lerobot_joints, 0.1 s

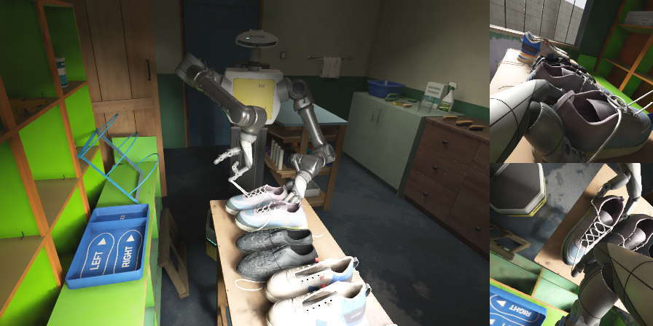R joints 105 33 -111 67 -73 76 134, 663 -136 385, 12 -79 -60, 0 61 -80, 54, tips 10 0 134, 16 93 136, 7 47 80, -11 43 71. L joints 20 28 -30 108 34 -47 64, 647 78 237, 7 -77 -63, -100 -7 -2, 66, tips 12 -7 134, 28 -89 135, 9 -90 135, -10 -93 131. Torso joints 685. Base. Camera 1611 -123 869, -90 6 -43, 4 100 5
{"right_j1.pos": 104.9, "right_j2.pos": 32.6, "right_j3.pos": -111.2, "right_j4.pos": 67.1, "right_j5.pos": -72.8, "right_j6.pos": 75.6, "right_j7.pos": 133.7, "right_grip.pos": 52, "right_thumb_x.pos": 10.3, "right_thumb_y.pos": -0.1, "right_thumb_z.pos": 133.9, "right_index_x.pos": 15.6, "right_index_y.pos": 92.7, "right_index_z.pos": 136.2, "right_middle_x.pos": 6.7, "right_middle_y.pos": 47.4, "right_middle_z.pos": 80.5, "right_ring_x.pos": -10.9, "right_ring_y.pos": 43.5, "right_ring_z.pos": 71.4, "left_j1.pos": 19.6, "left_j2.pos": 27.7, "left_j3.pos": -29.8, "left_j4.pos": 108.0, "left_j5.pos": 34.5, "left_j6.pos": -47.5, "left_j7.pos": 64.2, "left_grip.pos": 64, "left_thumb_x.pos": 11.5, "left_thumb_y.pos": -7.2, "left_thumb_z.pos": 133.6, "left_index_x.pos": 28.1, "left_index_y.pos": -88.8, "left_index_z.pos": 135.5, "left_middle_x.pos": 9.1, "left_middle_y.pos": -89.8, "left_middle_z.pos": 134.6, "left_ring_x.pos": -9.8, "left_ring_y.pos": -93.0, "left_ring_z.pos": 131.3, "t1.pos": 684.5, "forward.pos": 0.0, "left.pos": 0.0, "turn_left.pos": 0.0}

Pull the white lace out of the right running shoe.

{"right_j1.pos": 102.7, "right_j2.pos": 36.8, "right_j3.pos": -107.0, "right_j4.pos": 68.1, "right_j5.pos": -69.3, "right_j6.pos": 72.1, "right_j7.pos": 130.6, "right_grip.pos": 50, "right_thumb_x.pos": 10.2, "right_thumb_y.pos": 0.0, "right_thumb_z.pos": 133.9, "right_index_x.pos": 16.6, "right_index_y.pos": 89.7, "right_index_z.pos": 136.2, "right_middle_x.pos": 6.7, "right_middle_y.pos": 47.6, "right_middle_z.pos": 80.1, "right_ring_x.pos": -10.9, "right_ring_y.pos": 42.9, "right_ring_z.pos": 71.1, "left_j1.pos": 19.1, "left_j2.pos": 27.9, "left_j3.pos": -30.2, "left_j4.pos": 106.4, "left_j5.pos": 35.2, "left_j6.pos": -46.7, "left_j7.pos": 63.1, "left_grip.pos": 49, "left_thumb_x.pos": 16.6, "left_thumb_y.pos": -57.5, "left_thumb_z.pos": 121.6, "left_index_x.pos": 23.2, "left_index_y.pos": -58.7, "left_index_z.pos": 129.2, "left_middle_x.pos": 6.0, "left_middle_y.pos": -70.7, "left_middle_z.pos": 131.5, "left_ring_x.pos": -11.0, "left_ring_y.pos": -86.4, "left_ring_z.pos": 131.3, "t1.pos": 683.2, "forward.pos": -0.1, "left.pos": 0.0, "turn_left.pos": 0.0}
